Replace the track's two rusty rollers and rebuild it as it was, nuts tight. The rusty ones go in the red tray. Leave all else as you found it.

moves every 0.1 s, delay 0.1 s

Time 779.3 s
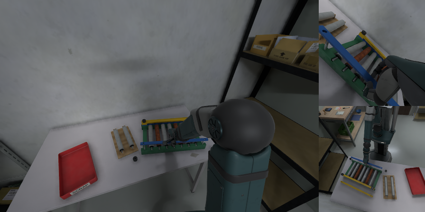C536 R522662372501600499482501598006t518532607i518560608m507544563e540541291 E495537

R492509464498498501500
R493519469497498501500
R495529480
R497538490
R498541496
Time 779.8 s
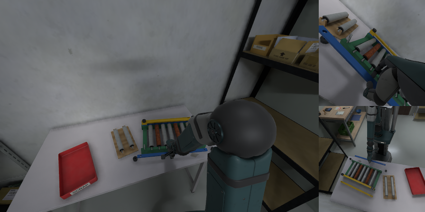C536 R520672358500600496480504598006t518532607i518560608m507544563e539541289 E495537

R499536499
R500528500
R500520500
R500515500
R500512500
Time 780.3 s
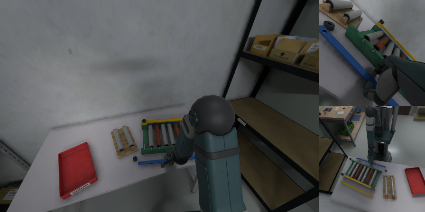C536 R519688357500600495479505598006t518532607i518560608m507544563e535549307 E495537

R500509500
R500505500
R500503500t501513493i503487493
Rt500505498i501495498
Rt499499500i499501500
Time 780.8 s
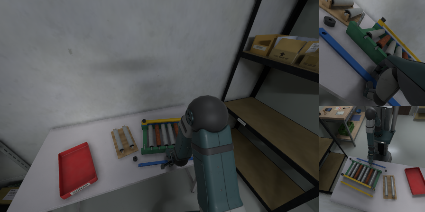C536 R519691357500600496479504598006t519532607i519560608m507544563e534552311 E495537

Rt499496501i498503500
Rt500494501i499505500
Rt499493500i499508500m500499505
Rt499497499i499508500m500499506
Ri499507500m500501507
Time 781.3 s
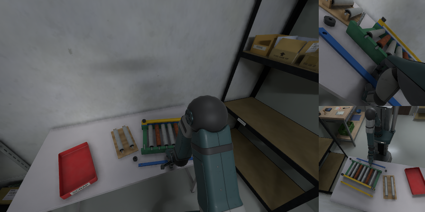C536 R519691357500600496479504598015t517525607i517566607m507544566e534552311 E495537

Rm500500506
Rt500501500m499500505
Ri500501501
Ri500500501
Rm500500501
R501500500t500498500i500502501
R501497500
